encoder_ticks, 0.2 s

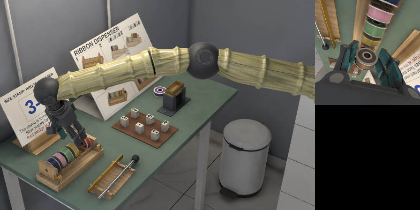R joints 103 11 42 32 124 94 -42, 1005 -293 118, -20 -26 -95, 80 -60 -1, 55. Torso joints 563. Camera 754 986 1153, -2 -81 -58, -100 3 0
3221,2174,2522,2415,3456,3115,1575,55,563

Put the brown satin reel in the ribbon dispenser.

3233,2201,2530,2464,3458,3072,1595,51,563
